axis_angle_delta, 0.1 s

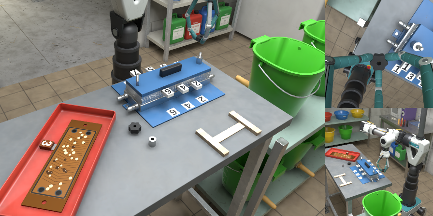R 432 -25 119, 0 1 -100, -14 -99 -1, 25, tips 0 -19 198, 16 10 198, -17 9 198. Base. Camera 987 -840 587, -51 58 -63, 72 69 7

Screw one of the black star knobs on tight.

position: 3.9 -4.7 2.4; rotation: -0.03 0.02 -1.00 8.9; gripper: 1.1; thumb: 0.0 1.5 -0.5; index: -2.1 -1.3 -0.9; middle: 2.1 -1.2 -0.9
base: 0.0 0.0 0.0
